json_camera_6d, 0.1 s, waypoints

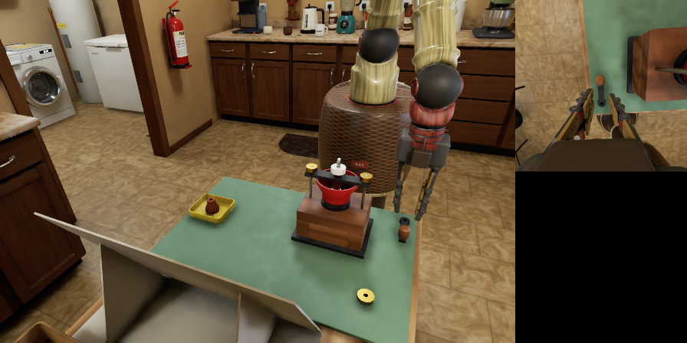R 348 79 758, 5 86 51, -90 -18 40, 31. Camera 1399, -5 -86 -51
{"arm": {"position": [0.348, 0.079, 0.758], "rotation": [-0.433, 0.481, -0.762, -0.900, -0.184, 0.396], "gripper": 0.031}}

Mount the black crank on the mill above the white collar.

{"arm": {"position": [0.348, 0.090, 0.764], "rotation": [-0.424, 0.485, -0.764, -0.904, -0.174, 0.391], "gripper": 0.031}}
